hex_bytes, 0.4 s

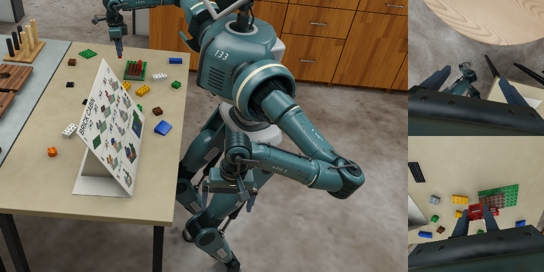R -276 890 1578, 12 99 0, -7 1 100, 31. L 142 844 718, 1 100 0, -100 1 -1, 110. Base. Camera 1802, 6 64 76, 100 -10 0

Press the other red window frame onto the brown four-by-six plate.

70CA8BB0A803800896CF7800800800800800800000800800800
